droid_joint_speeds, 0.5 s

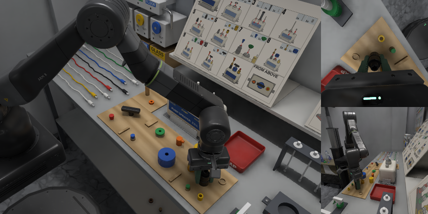R joints 51 62 62 0 56 -99, 407 -528 806, 0 0 -100, -75 66 0, 32. Torso joints 451. Base. Camera -50 -762 1510, 56 52 -65, 69 -73 1

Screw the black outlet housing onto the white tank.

[-0.09, -0.30, 0.01, 0.02, 0.30, -0.65, 0.76, 0.000, 0.000, 0.000, 0.000]
